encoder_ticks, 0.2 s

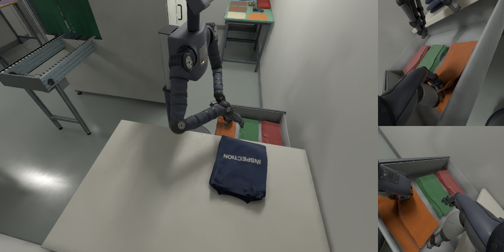R joints 19 49 -53 120 31 -59 27, 405 -144 829, -8 -1 -100, 83 55 -7, 96, tips 15 -12 123, 21 105 124, 4 106 126, -13 107 121, -28 103 103. L joints 10 21 -71 102 -17 -60 59, 343 -14 715, 5 -2 -100, -93 37 -5, 1, tips 15 -43 122, 20 -59 124, 4 -59 124, -12 -57 122, -28 -58 109. Torso joints 760. Base. Camera 463 -1023 1767, -26 60 -75, 92 39 -1
2270,2601,1441,3412,2399,1380,2359,96,15,-12,123,21,105,124,4,106,126,-13,107,121,-28,103,103,2165,2292,1238,3203,1854,1361,2719,1,15,-43,122,20,-59,124,4,-59,124,-12,-57,122,-28,-58,109,760,0,0,2048

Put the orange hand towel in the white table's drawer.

2270,2601,1441,3411,2399,1380,2359,96,15,-12,123,21,105,124,4,106,125,-13,108,121,-28,104,102,2166,2291,1239,3201,1856,1362,2719,0,19,-66,109,20,-43,118,5,-51,121,-12,-55,121,-28,-57,109,760,0,0,2048
